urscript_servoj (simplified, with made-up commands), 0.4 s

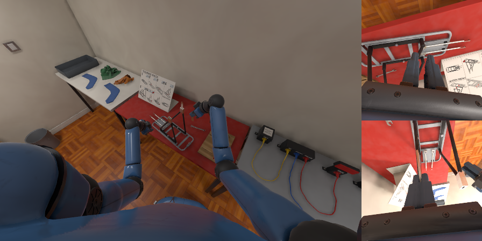R joints -15 30 94 24 -97 -38, 626 25 315, 29 50 -82, -88 48 -2, 3. L joints 19 8 100 17 -83 -65, 566 317 162, 48 -14 -86, 67 69 26, 15. Torso joints 741. Base. Camera 105 13 901, 61 10 -78, 17 -99 0
right: servoj([-0.2633, 0.5286, 1.6354, 0.4194, -1.6911, -0.6642])
right: rq_move(248)
left: servoj([0.3372, 0.1406, 1.7480, 0.2994, -1.4525, -1.1374])
left: rq_move(213)
set_torso([0.741])
set_base([0.000, 0.000, 0.0000])

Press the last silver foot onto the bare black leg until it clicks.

right: servoj([-0.4595, 0.5518, 1.7616, 0.3289, -1.7048, -0.4086])
right: rq_move(255)
set_base([0.000, 0.000, -0.0002])
